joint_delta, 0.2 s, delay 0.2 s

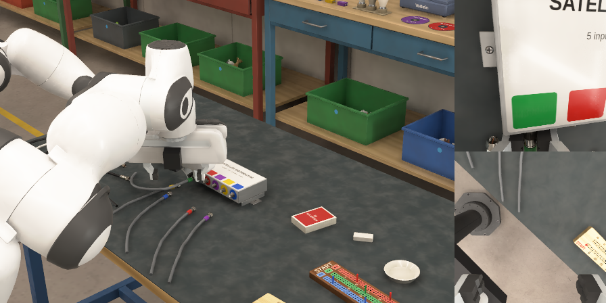R joints 126 -34 -87 108 -33 70 -188, 585 -97 269, 6 10 -99, 84 -54 -1, 80. L joints -2 40 8 93 3 33 14, 795 281 37, 24 -14 -96, 19 -96 19, 11. Camera 49 -1336 968, 42 80 -44, 88 -48 -3

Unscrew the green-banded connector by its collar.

R503500499498500502500500 L370513635530641450363510
